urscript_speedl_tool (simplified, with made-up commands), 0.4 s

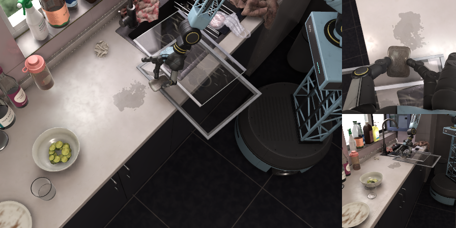R 1 1384 849, -42 85 -32, -51 7 86, 40, tips 0 -33 176, 30 123 159, 0 31 178, -30 117 163. Camera 2289, 3 90 44, 100 -3 0

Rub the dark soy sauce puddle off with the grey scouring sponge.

speedl(in_tool([-0.039, -0.004, -0.026, 0.11, -0.07, -0.13]), a=5)
rq_move(212)
set_thumb([0.000, 0.000, 0.000])
set_index([0.000, 0.000, 0.000])
set_middle([0.000, 0.000, 0.000])
set_ring([0.000, 0.000, 0.000])
